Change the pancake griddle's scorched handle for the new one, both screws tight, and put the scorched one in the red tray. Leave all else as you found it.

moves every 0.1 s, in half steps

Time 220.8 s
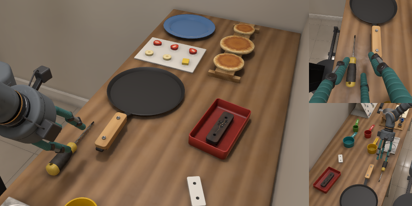C541 R449636382523582553582454535056e391534350

R466508485507440446500e500516457
R470524484504444445500e514526452
R472534487504452449500e522536451
R479534491502464461500e523536459
R487526494501478476500e517526472
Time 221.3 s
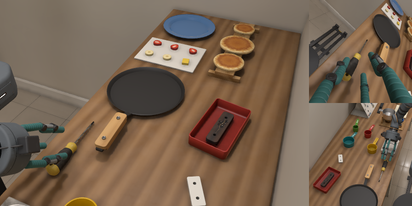C541 R442641378529566570530425558056e394541338

R495512498500490489500e511510485
R497504499e501502497
Re498498501
hold
hold
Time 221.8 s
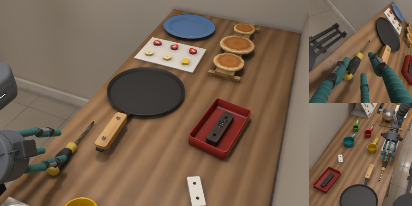C541 R441643378529564571524423559056e395542336

hold
R505516507
R507532512e534518493
R506536510e539520489
R503532503e532518488
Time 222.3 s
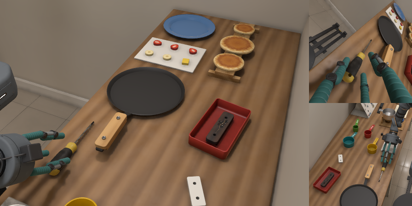C541 R442647379529564571524423559056e401545335

R500528500e522518491
R498524501e517516493
R500514500
hold
hold
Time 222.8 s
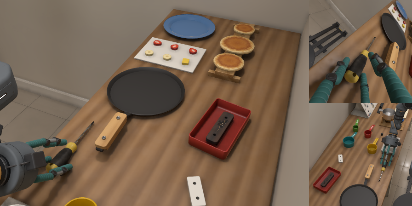C541 R442653379529564571524423559056e405549333

hold
R500500500500500500474
R500502500e509500495
R500502500
hold
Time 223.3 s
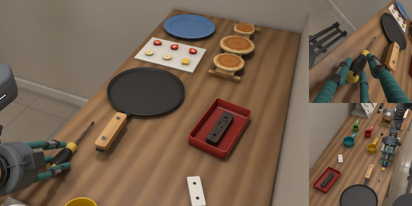C541 R442653380529564571524423559045e406549333

hold
hold
hold
hold
hold
